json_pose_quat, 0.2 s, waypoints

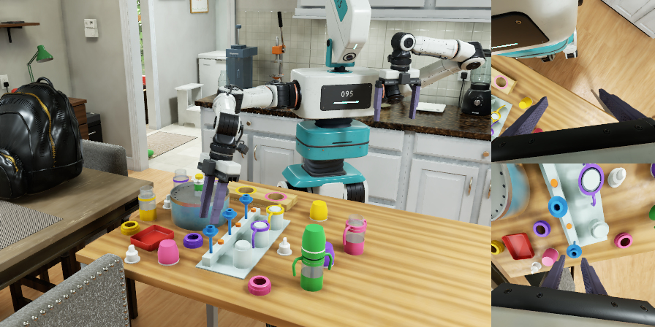R 583 -592 148, 12 -24 -97, 90 44 0, 40. L 276 129 316, 0 0 -100, 0 100 0, 128. Base. Camera 1735 -760 715, -92 22 -33, 23 97 0
{"right": {"position": [0.583, -0.592, 0.148], "rotation": [0.112, 0.524, 0.842, -0.070], "gripper": 0.040}, "left": {"position": [0.276, 0.129, 0.316], "rotation": [0.001, 0.000, -1.000, 0.001], "gripper": 0.128}, "base": [0.000, 0.000, 0.000]}

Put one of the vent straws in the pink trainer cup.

{"right": {"position": [0.582, -0.591, 0.129], "rotation": [0.111, 0.524, 0.842, -0.070]}}
